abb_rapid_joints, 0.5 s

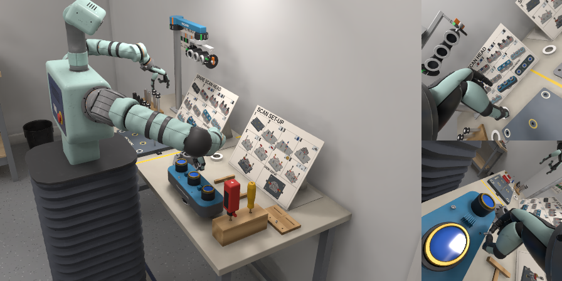R joints 55 67 -77 106 117 -46 -42, 387 -183 900, 0 0 -100, 3 100 0, 0, tips 15 29 90, 15 47 92, 5 37 57. L joints 48 88 -41 126 86 -76 74, 442 300 1090, 0 1 -100, -100 9 0, 40, tips 13 -3 105, 13 -75 105, 6 -37 62. Torso joints 329. Base. Camera -284 -1411 1746, 45 77 -46, 86 -50 1
T_ROB_R: MoveAbsJ [55.2,66.7,-77.0,106.1,116.7,-46.3,-42.4], vmax, fine, tool0;
T_ROB_R: g_MoveTo 0.2;
T_ROB_R: Set_thumb [14.5,29.2,89.9];
T_ROB_R: Set_index [15.5,46.8,91.6];
T_ROB_R: Set_middle [5.5,37.2,57.1];
T_ROB_L: MoveAbsJ [47.8,88.0,-41.5,126.5,85.8,-76.2,74.1], vmax, fine, tool0;
T_ROB_L: g_MoveTo 40.4;
T_ROB_L: Set_thumb [12.9,-3.0,105.0];
T_ROB_L: Set_index [12.8,-75.2,105.5];
T_ROB_L: Set_middle [5.7,-36.7,62.4];
Set_torso [329.3];
Set_base [0.0,0.0,0.0];

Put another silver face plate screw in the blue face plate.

T_ROB_R: MoveAbsJ [54.1,65.4,-77.1,104.6,116.1,-45.8,-43.5], vmax, fine, tool0;
T_ROB_R: g_MoveTo 0.0;
T_ROB_R: Set_thumb [15.2,30.5,89.7];
T_ROB_R: Set_index [15.4,44.6,90.6];
T_ROB_R: Set_middle [5.5,37.3,57.0];
T_ROB_L: g_MoveTo 39.7;
T_ROB_L: Set_thumb [12.6,-3.9,104.9];
T_ROB_L: Set_index [12.7,-74.8,105.3];
T_ROB_L: Set_middle [5.7,-36.7,62.5];
Set_base [0.0,0.1,0.0];
